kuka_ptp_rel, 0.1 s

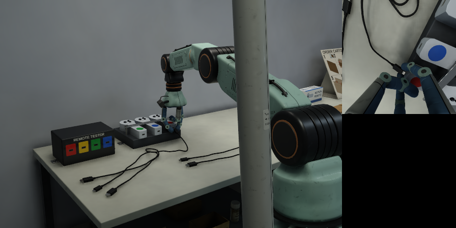R joints 13 62 34 1 81 -4, 642 -150 55, -8 0 -100, 98 -15 -8, 25, tips 0 28 103, 11 8 148, -15 13 149. Torso joints 258. Base. Camera -467 661 525, 78 -56 -29, -58 -82 1

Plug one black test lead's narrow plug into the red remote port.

PTP_REL {A1 0.04, A2 -1.85, A3 3.74, A4 0.10, A5 -2.30, A6 0.06}
GRIP(22.5)
